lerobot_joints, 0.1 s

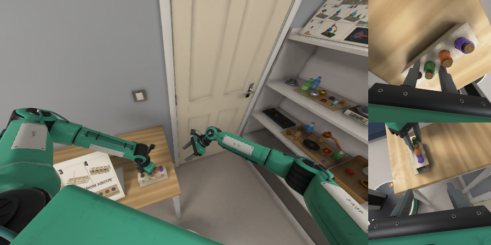R joints 62 12 -88 74 -74 56 -69, 535 138 147, -31 63 -71, 90 44 0, 70. L joints 76 61 -123 117 57 -55 55, 396 328 63, 0 1 -100, -24 -97 -1, 40. Torso joints 818. Base. Camera 135 27 794, 69 21 -69, 29 -96 0
{"right_j1.pos": 62.1, "right_j2.pos": 11.7, "right_j3.pos": -87.6, "right_j4.pos": 73.8, "right_j5.pos": -73.7, "right_j6.pos": 56.4, "right_j7.pos": -69.3, "right_grip.pos": 64, "left_j1.pos": 75.8, "left_j2.pos": 61.2, "left_j3.pos": -123.4, "left_j4.pos": 117.2, "left_j5.pos": 57.3, "left_j6.pos": -55.1, "left_j7.pos": 54.9, "left_grip.pos": 36, "t1.pos": 818.2, "forward.pos": 0.0, "left.pos": 0.0, "turn_left.pos": 0.0}

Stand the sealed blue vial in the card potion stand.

{"right_j1.pos": 62.1, "right_j2.pos": 11.7, "right_j3.pos": -87.6, "right_j4.pos": 73.8, "right_j5.pos": -73.7, "right_j6.pos": 56.4, "right_j7.pos": -69.3, "right_grip.pos": 64, "left_j1.pos": 75.7, "left_j2.pos": 61.4, "left_j3.pos": -123.4, "left_j4.pos": 117.3, "left_j5.pos": 57.1, "left_j6.pos": -55.1, "left_j7.pos": 55.0, "left_grip.pos": 36, "t1.pos": 818.2, "forward.pos": 0.1, "left.pos": -0.1, "turn_left.pos": 0.0}
